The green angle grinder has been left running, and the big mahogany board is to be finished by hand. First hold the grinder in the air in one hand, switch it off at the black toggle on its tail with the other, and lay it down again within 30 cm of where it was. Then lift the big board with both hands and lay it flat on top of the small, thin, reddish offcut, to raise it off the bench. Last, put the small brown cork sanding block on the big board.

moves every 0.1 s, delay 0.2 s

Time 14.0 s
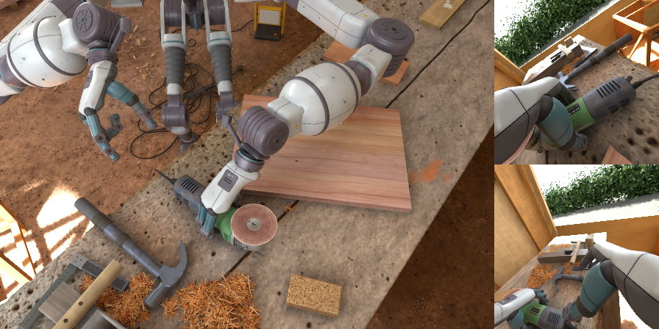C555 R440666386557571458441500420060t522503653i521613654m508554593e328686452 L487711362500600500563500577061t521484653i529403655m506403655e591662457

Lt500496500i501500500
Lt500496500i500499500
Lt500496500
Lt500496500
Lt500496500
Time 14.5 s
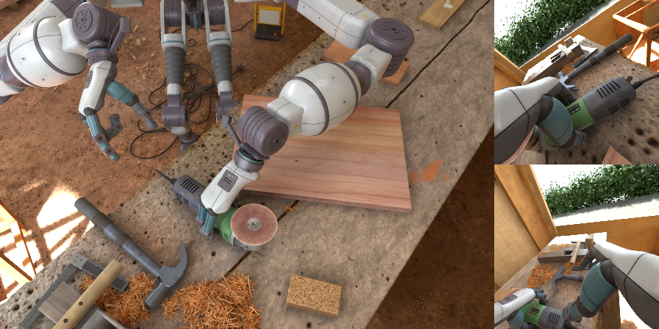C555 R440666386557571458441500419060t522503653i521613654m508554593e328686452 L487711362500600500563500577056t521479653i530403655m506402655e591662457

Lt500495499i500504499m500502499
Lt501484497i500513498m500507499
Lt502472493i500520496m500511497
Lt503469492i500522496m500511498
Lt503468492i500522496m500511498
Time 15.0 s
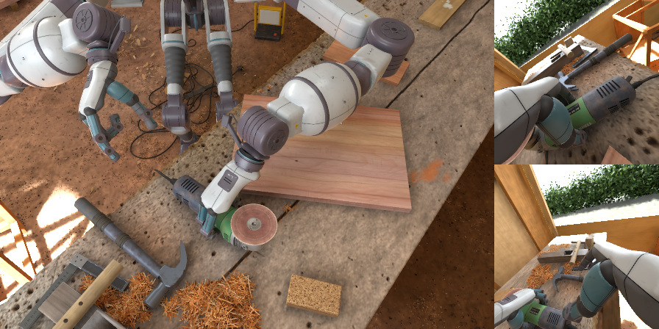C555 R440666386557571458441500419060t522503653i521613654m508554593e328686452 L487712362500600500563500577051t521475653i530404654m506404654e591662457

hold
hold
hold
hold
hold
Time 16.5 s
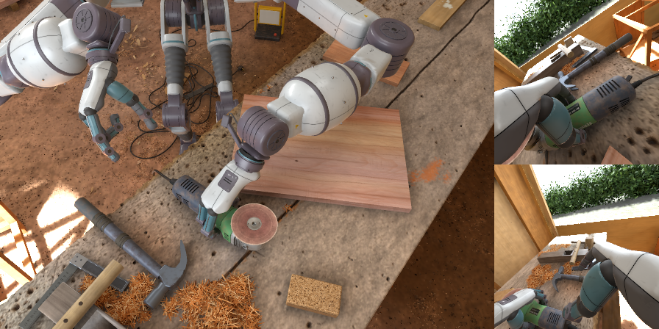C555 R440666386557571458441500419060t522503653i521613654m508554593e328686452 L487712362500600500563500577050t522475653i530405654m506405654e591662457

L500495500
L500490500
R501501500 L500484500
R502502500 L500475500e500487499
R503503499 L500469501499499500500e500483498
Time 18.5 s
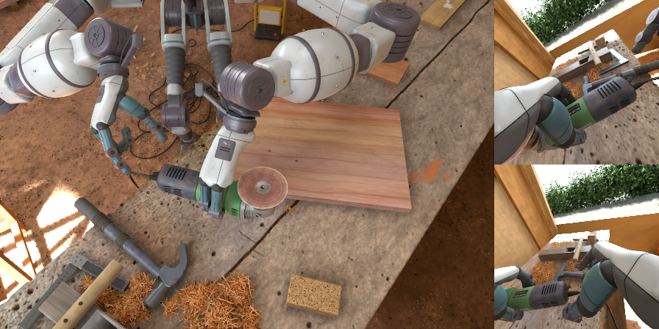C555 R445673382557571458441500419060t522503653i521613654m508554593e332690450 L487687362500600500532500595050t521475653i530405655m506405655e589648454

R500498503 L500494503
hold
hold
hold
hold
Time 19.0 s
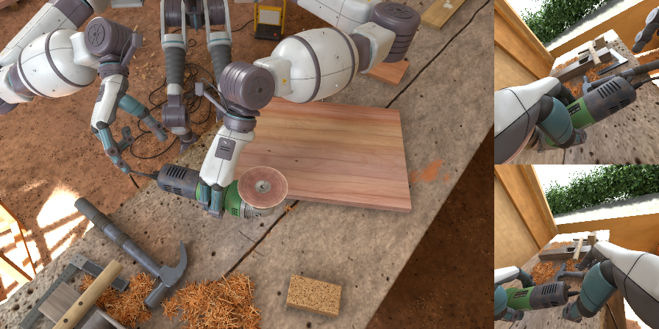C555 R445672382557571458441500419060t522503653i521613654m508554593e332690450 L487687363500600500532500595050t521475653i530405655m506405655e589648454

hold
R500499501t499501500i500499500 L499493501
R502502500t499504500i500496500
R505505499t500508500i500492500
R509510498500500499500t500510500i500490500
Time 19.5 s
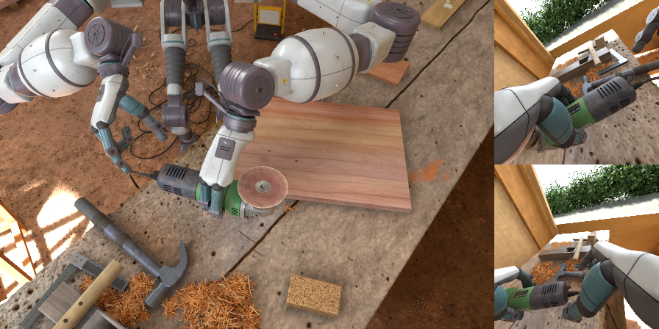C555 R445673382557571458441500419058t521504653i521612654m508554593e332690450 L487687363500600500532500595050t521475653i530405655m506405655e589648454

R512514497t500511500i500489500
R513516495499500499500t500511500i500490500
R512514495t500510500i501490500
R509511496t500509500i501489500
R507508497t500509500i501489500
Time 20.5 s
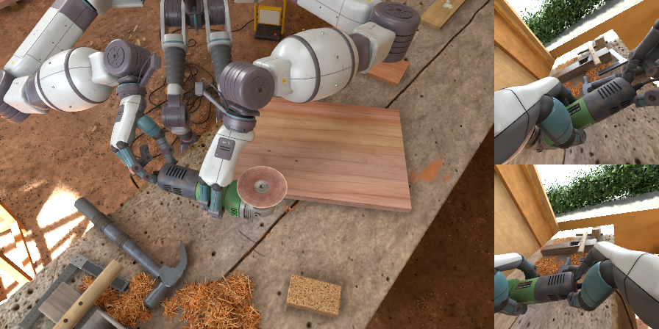C555 R453683378558570458441500419021t521531653i522590655m508554593e338696448 L487687363500600500532500595050t521475653i530405655m506405655e589648454

Rt503528491i505470490m500500496
Rt503530491i505473491m500500496
Rm500500496
Ri503478492m500500496
Rt505521493i503478491m500500496 L498494502500500500500
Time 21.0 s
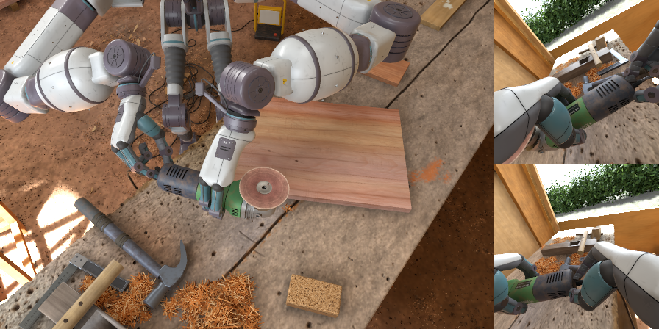C555 R453683378558570458441501419001t519542650i526573652m509554587e338696449 L487687363500600500531500595050t520475653i530405655m506404655e589648454

Rt505519494i502480493m500500496
Rt505515496i502485495m500500496
Rt504511498i501489497m500500497
Rt505507499i501493499m500501497
R500499501t504503500i500496500
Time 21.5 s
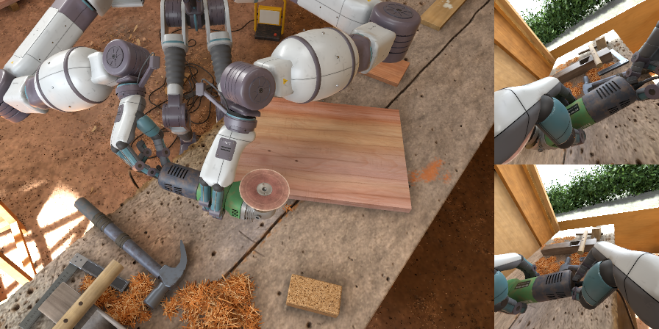C555 R453683378558570458441501419001t518542651i525571652m509554581e337696449 L487687362500600500531500595050t520475653i530405655m506404655e589648455

Rt504500501i500498500m500501499
Rt503499501i500499500
Rt503500501m500500502
Rt503500501i500499500m500500504
R501499501t503499501i500499500m500499506
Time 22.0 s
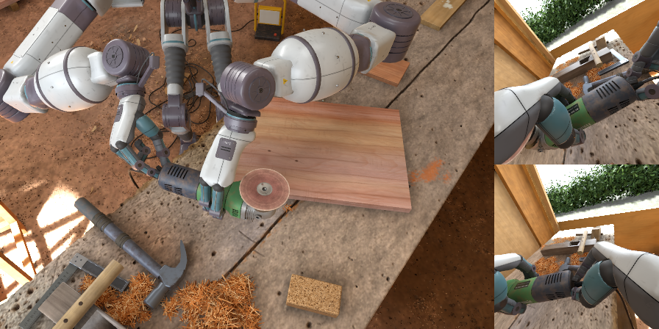C555 R453683378558570458441501419003t518541652i524573654m509555579e337696449 L487687362500600500531500595050t520475653i530405655m506404655e589648454

Rt503498501i500501500m500499506
Rm500499505
Rm500500504
Ri500499500m500500503
hold
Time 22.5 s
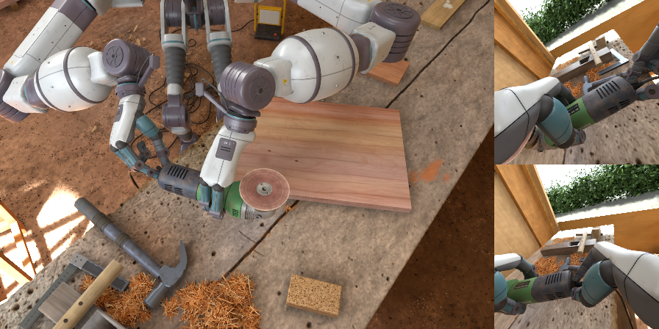C555 R453683378558570458441500419003t518541652i524575655m509554587e337696449 L487687363500600500531500595050t520475653i530405655m506404655e589648454

Rm500500502
hold
hold
Rm500500501
R501499501t503494502i500504501
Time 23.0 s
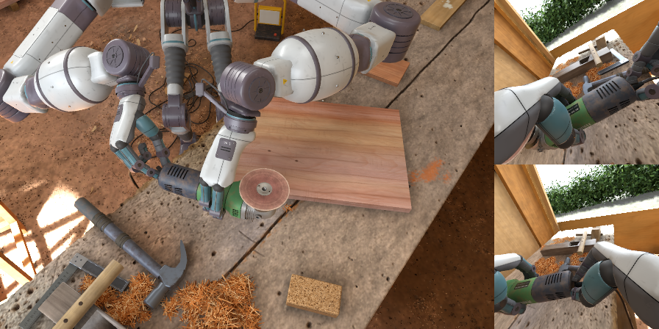C555 R453683378558570458441500419003t518540652i524574655m509554590e337696449 L487687363500600500531500595050t520475653i530405655m506404655e589648454

R500499501t503476504i498525504m500500502
Rt501457502i497545501
R501499501t501453498i499546496m500500502
Rt503465494i500530494 L499493502
Rt502484496 Lt502468491
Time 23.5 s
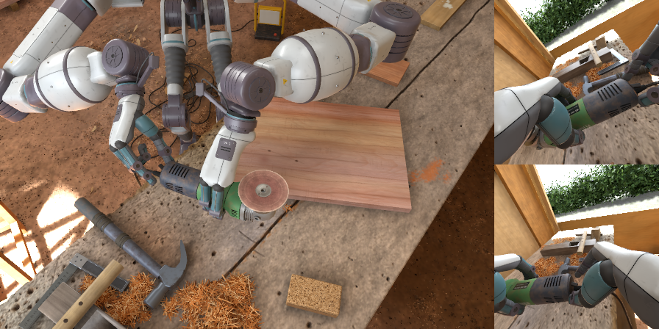C555 R453683378558570458441500419063t519502655i521616656m509554592e337696449 L487687363500600500532500595050t521475653i530405655m506404655e589648454

R499497502
R497495504
R493490507 L500494501
R488485510
R483480513 L500497501500502500500
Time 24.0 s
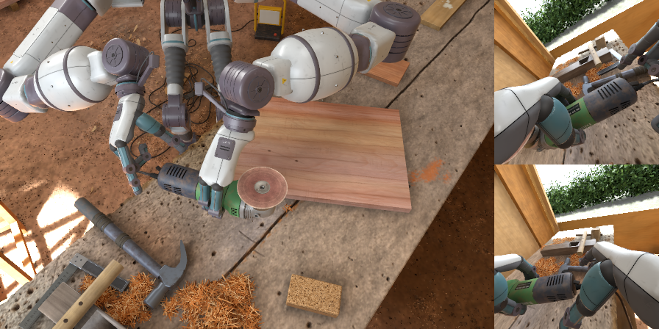C555 R452682379558570458441500419086t521486651i522630653m509554593e336695449 L487687363500600500531500595050t520475653i530405655m506404655e589648454

R481476515 L500501501499506500500
R481476515 L500508501499511500500t502468491e503506503
R483477514 L500513501500516500500e503509503
R486482511 L500517500500518500500e503512503
R489488508 L500519500500517501500e503514503
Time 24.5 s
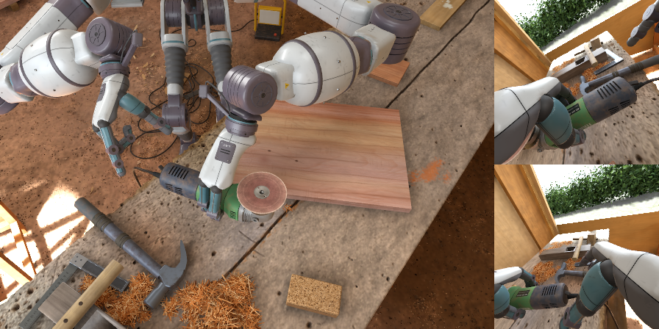C555 R442670386558570457441500420086t521486651i522630653m509554593e329688452 L487692363500600500546500589050t520475653i530405655m506404655e590651455

R494493505 L500520500500513501500e502513502
L500522500500508500500t501468491e501513502
L500520500499504500500e500511501
R500498501 L500516501e501508502
L500509502t505468491e501505501
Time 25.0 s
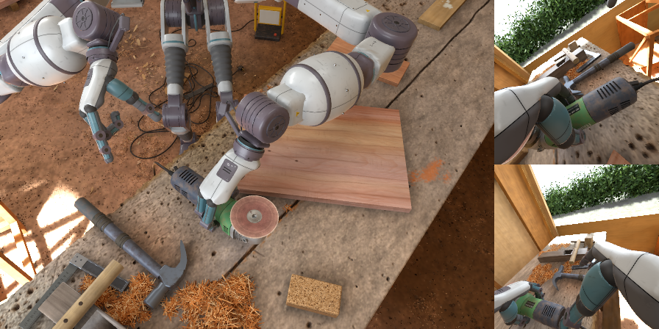C555 R439667388558570458441500419086t521486651i522630653m509554593e326686454 L487705362500600501563499578050t519475653i530405655m506404655e591659456

L500502502500500500500e500501500
L500498501e500499500
Le500498500
hold
hold
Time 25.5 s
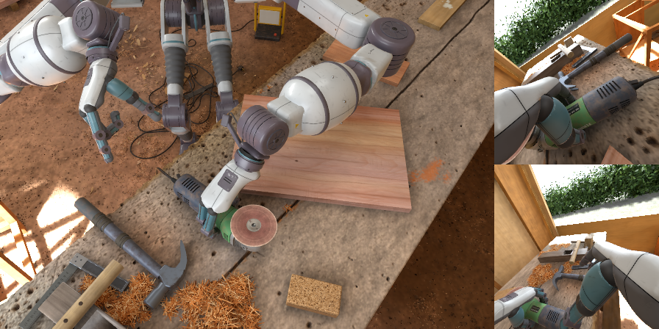C555 R439666388558570458441500419086t521486651i522630653m509554593e326686453 L487711362500600500563500577050t520475653i530405655m506404655e591661457

hold
Rt502501501i500501500
Rt528517504i502511496m499501512
Rt563554494i507526487m497521546
Rt571589471i511540473m497580559 Lt502468491
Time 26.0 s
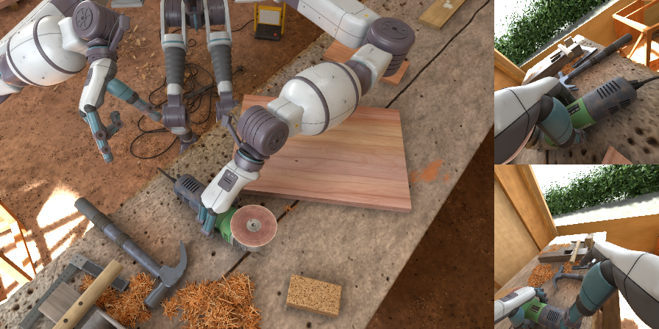C555 R439666388558570458441500419086t523486652i522631652m509554593e326686453 L487711362500600500563500577050t520475653i530405655m506404655e591661457

Rt538607447i512536471m498621526
Rt492591447i509520481m501610484
Ri505507492 L499494501
Rt478522488i502502498m501519484
Rt487508497m500505494
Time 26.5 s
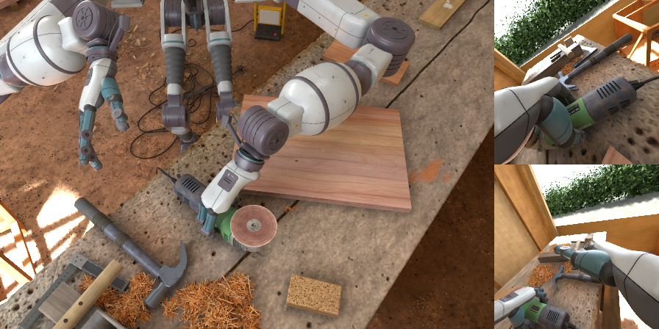C555 R439666388558570458441500419043t591614598i536676621m506679636e326686453 L487711362500600500563500577050t520475653i530405655m506404655e591661457

hold
L500499501t501479495i500514497m500508498
Ri500500499 L500498501t500495500i500503500m500502500
Lt500501500i500499500m500499500
Ri500500499
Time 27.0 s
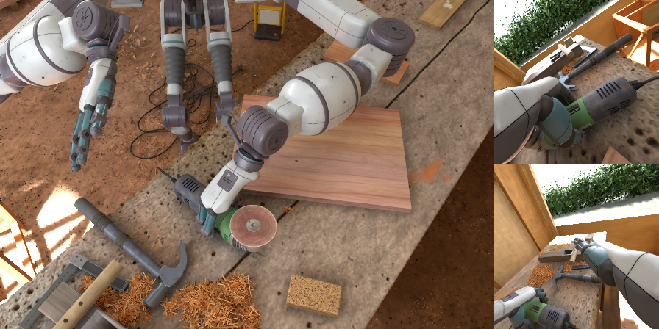C555 R439666388558570458441500419035t573628592i537678620m506689626e326686453 L487712362500600500563500577050t520475653i530405655m506404655e591661457

Li500499500m500499500
Lt500500499m500499500
Lt500502500i500497500m500496500
L500499500t501508499i500493499m500493499
L500495500t501513500i500490499m500491499
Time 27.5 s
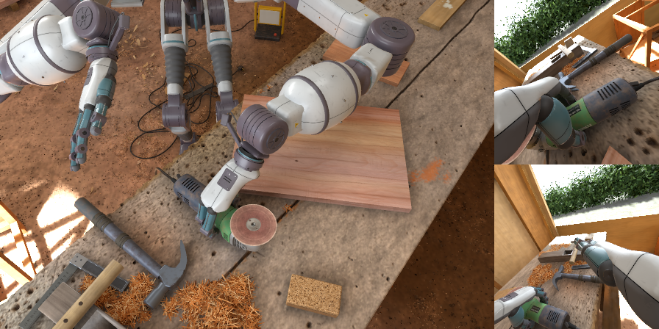C555 R439666388558570458441500419035t573628592i537677619m506689625e326686453 L487711362500600500563500577056t520479653i530403655m506401655e591661457

L500486501t501512500i500490500m500491500
L500474501t501510500i500490500m500490500e500487499
L500462500t501509500i500491500m500490500e500480498
L500454500t500510500i500490500m500489500e499477497
L501453501t500511500i499490500m500489500e499478498
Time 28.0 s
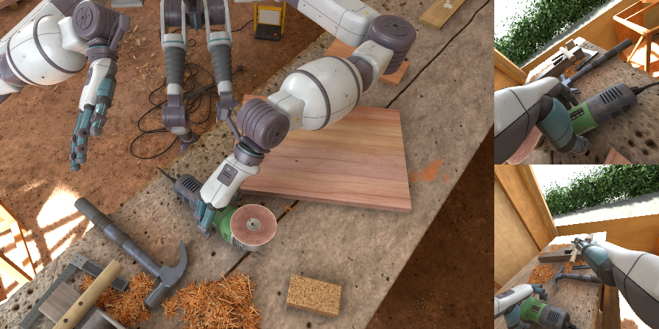C555 R439666388558570458441500419035t573628592i537677619m506689625e326686453 L487703363500600500563500577085t521494653i530388655m506387655e591656456

R502498502501500499500 L503455502501499500500t500511500i499491500m500489500e500479500
R506496506504500497500 L509465507501495500500t500510499i500491499m500491499
R511493510508501495500 L517477512502490500500t500508499
R517489513512501493500e513484483 L525490518504486501500m500498500
R521486516514501491500e509469482 L530497521505484502500
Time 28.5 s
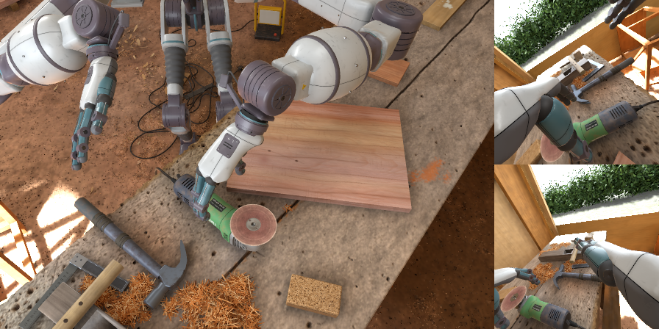C555 R442665391561569461440508420035t573628592i537677619m506689625e329686451 L490680366500600501557499582119t521512652i530371654m506370654e593646458

R520484517515502490500e505463484 L532501523505482501500
R519485517516502490500e504464487 L531502523505482501500
R518485515516501490500e503466490 L531502521504482501500
R518486514516501490500e507477490 L531502520505482501500
R518487512516501489500e508484491 L531502520505482501500
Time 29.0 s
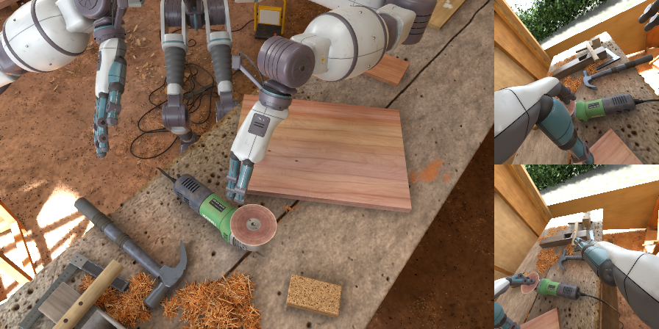C555 R453657400572565478442540429035t573628592i537677619m506689625e332669443 L507680377495600508528493596119t521514652i530370654m506370655e605645471

R517487511516501489500e505483494 L531501519505482501500
R515488510516501490500e506489494 L531501518505482500500
R515488510516501490500e510498493 L530500517505482500500
R515491509516501489500 L531502516505482501500
R514492507516502489500 L531502515505482501500
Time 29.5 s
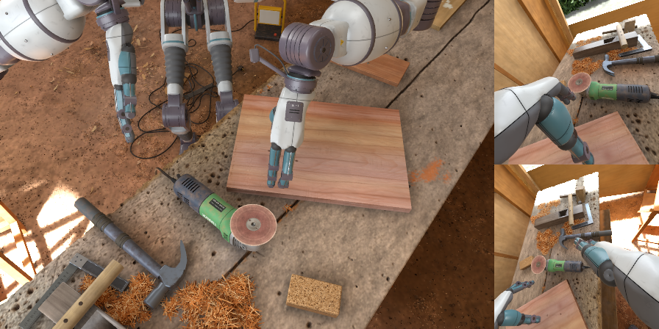C555 R461651406583556492450566444035t573628592i537677619m506689625e337663439 L522680387490599513498486599119t521514652i530370654m506370655e613644483

R513493507516501490500 L532502515505482501500
R512493507515501490500 L532501515505482501500
R512495506515501489500 L532501514505482501500e509496519
R512497505516502489500 L532501513505482500500
R511498505516502489500 L533501512505481500500
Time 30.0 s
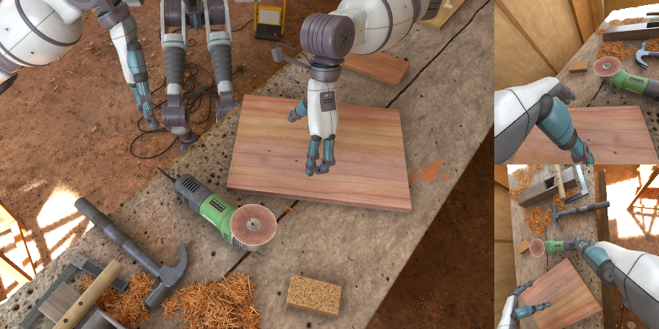C555 R469646411592539503464588469035t573628592i537677619m506689625e341669437 L538681395482597517466478591119t521514652i530370654m506370655e619644494

R511498505515501489500 L534502511505482501500
R511501505515501490500 L534502511505482501500
R511502504515501490500 L535502511505482501500
R510503504516502489500 L535502510505482500500
R509505504516502489500 L536502510505482500500e505498515
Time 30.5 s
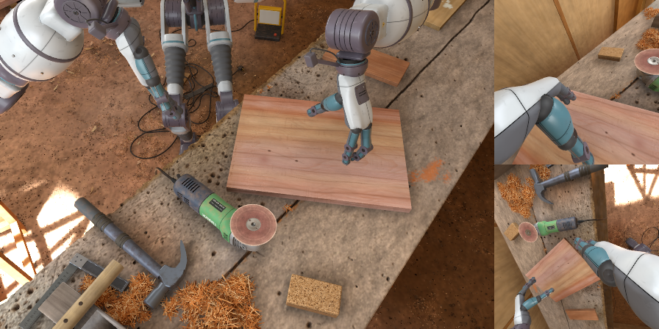C555 R476644414598519508481598497035t573628592i537677619m506689625e345678437 L556682402474595517437469572119t521514652i530370654m506370655e623644504

R509506505515501489500 L536502509504482501500e505498516
R510508505515501489500 L537502509504482501500e504499514
R510512505515501490500 L538503509505482501500
R510517503513501491500 L539503508505482500500
R511525502509501494500 L539504508505482500500
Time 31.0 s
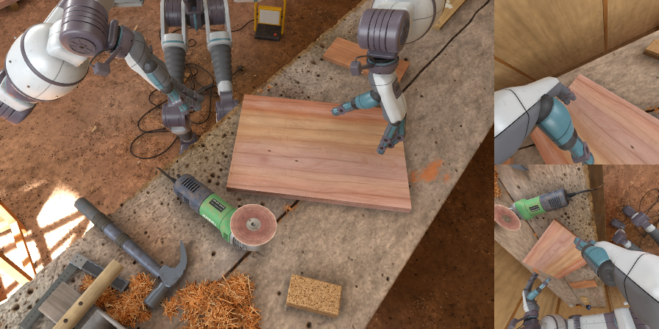C555 R481646416600496507502596526035t573628592i537677619m506689625e347693441 L575683407466593515418463544119t521514652i530370654m506370655e625644512

R511532501505501496500 L538505507504483501500
R511539500 L535510506503486501500
R510543499 L529517504503490500500
R510541498 L521524501502495499500
R509537498 L514526499501498499500
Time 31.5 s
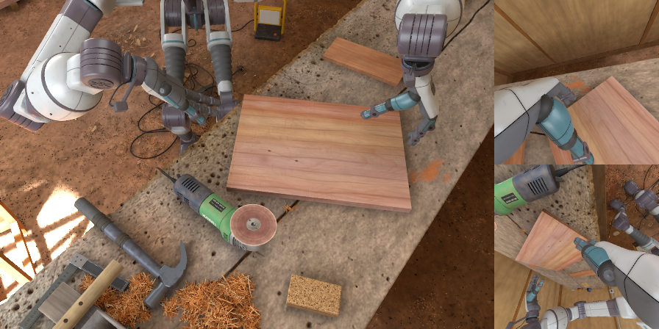C555 R487664417599487505510592537035t573628592i537677619m506689625e348707448 L596688411460591510410459514119t521514652i530370654m506370655e627647518

R507527499 L509521499
R504516500 L505513499
R502507501 L502505500
R500502500
L500500500
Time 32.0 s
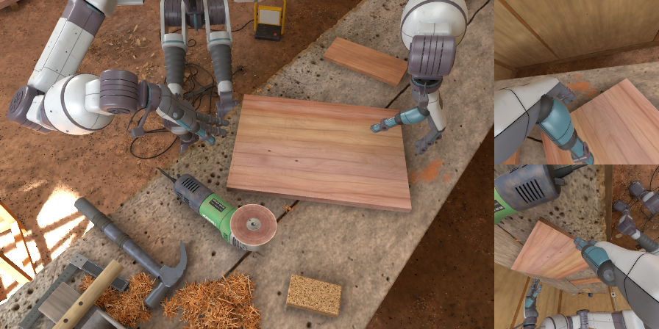C555 R490677416599487505510592537035t573628592i537677619m506689625e348713452 L601697410460591511409459511119t521514652i530370654m506370655e627649519

hold
hold
hold
R501500499 L500500499e500495499
R501501499 Le500496500
R500501499 L500500499
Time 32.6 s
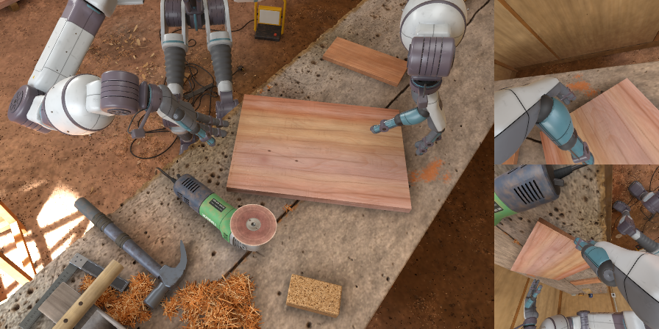C555 R491677416599487505510592537035t573628592i537677619m506689625e349713452 L601697410461591510409460512119t521514652i530370654m506370655e627648519

hold
hold
R500502500 L500503500
R501505500 L499506500
R502508499 L498510500
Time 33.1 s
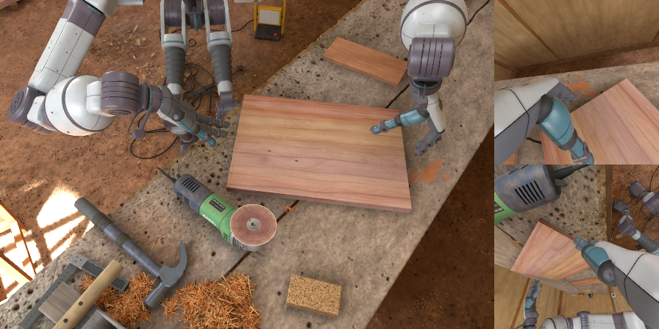C555 R490677416599487505510592537035t573628592i537677619m506689625e349713452 L601697410461591510409460512119t521514652i530370654m506370655e627648519

R502511499 L497513500
R503512499 L497515500
R504512499 L497515500
R508509498 L495511500
R511506498 L493507501
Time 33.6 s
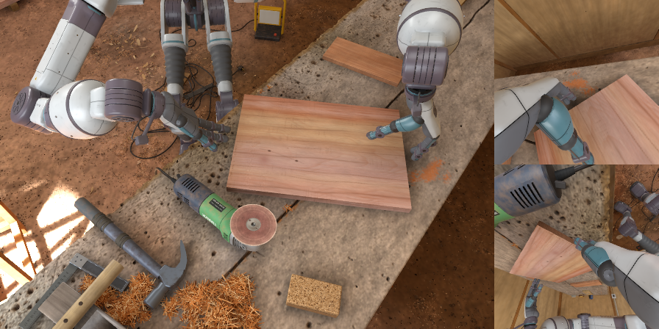C555 R492683415599487505510592537035t573628592i537677619m506689625e349716453 L600704410461591510409460512119t521514652i530370654m506370655e627649519

R513503497 L493503501
R514502497 L492503501
R516501498 L491503501500500501500
R518501498i501499502m501499502 L491504501
R520502498 L492504501
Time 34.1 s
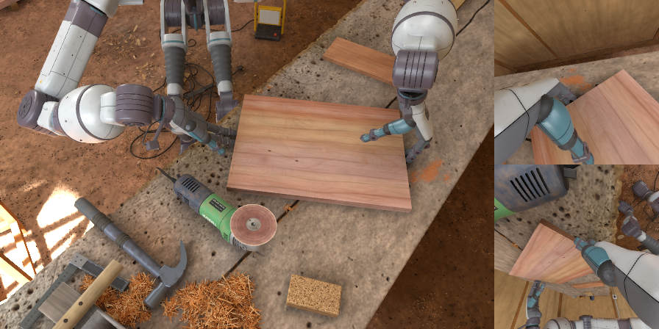C555 R498684414599490505508592538037t573628592i536679617m505691623e355716450 L596705410462592510409461512119t521514652i530368653m506367654e627650518

R521503498i503498503 L491505501m500504501
R520504499i504496505m503496506 L491505501i499507503m500507502
R517505499i505495506m504495507 L492505500i499510504m500510503
Ri506494508m505493509 Li499513505m499513503
R513504500i506493509m506492509 L493505500i499515505m499515503
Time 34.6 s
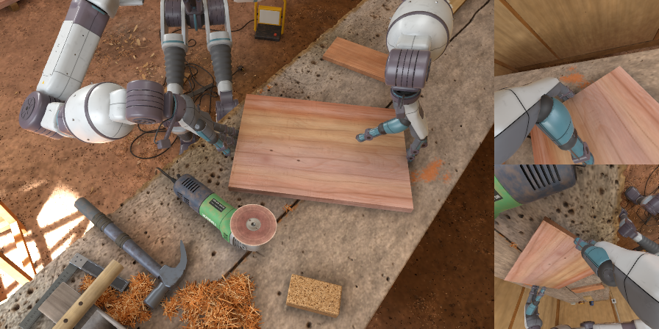C555 R503684413600497507499592539039t573628592i533681614m503694621e360712444 L594706411464593509408463512119t521514652i530362650m506361652e627650518

Ri507492509m507492509 Li499517506m500517504
Ri508493508 Li499518506m500518504
Ri509492509m507493508 Li500520506m500520504
Ri509490511m507491509 Li500521507m500521504
Ri510489512m507490510 Li499522507m500522504
R514503499m507490510 L491503500i499523507m500523504
